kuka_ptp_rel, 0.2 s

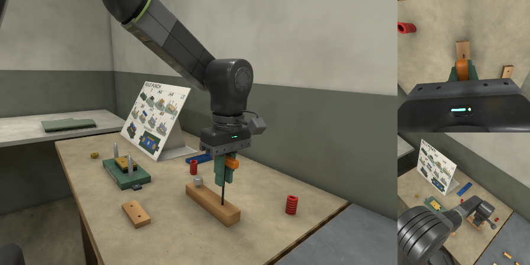R joints -16 41 83 0 56 93, 574 78 98, 0 0 -100, -97 -22 0, 16. Torso joints 485. Base. Camera 330 -331 342, 38 88 -28, 92 -39 2

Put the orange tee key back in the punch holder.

PTP_REL {A1 0.04, A2 0.19, A3 0.12, A4 0.01, A5 -0.30, A6 -0.04}
GRIP(0.0)
